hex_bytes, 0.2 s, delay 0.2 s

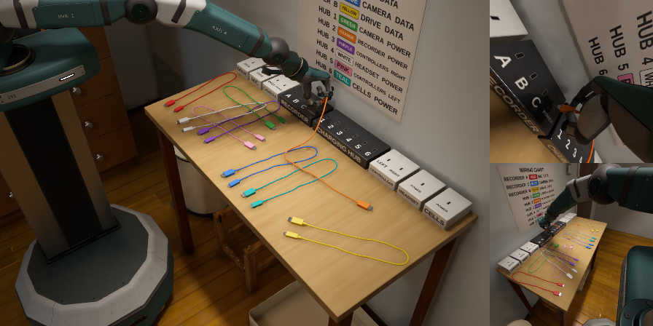R 183 837 1125, 26 92 -30, 81 -4 58, 1, tips 17 36 106, 18 58 108, 7 45 63. Base. Camera 897, -3 68 73, 100 5 0

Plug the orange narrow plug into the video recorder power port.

81D800831800800800FFC800800800800800800800800800800800800
